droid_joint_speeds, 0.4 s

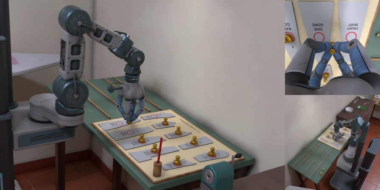R joints 77 -74 -5 134 -1 51 -47, 357 -174 56, 0 1 -100, 71 70 1, 11, tips 0 -15 157, 15 0 158, 0 15 157, -15 0 158. Torso joints 501. Base. Camera -473 -1566 770, 50 79 -35, 86 -51 7

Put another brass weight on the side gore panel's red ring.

[0.41, -0.12, 0.24, -0.10, 0.00, -0.14, -0.29, 1.00, 0.000, 0.000, 0.000, -0.003, -0.003, -0.002, 0.000, 0.000, 0.000, -0.001, -0.003, -0.001, -0.001, 0.000, 0.000, 0.000]
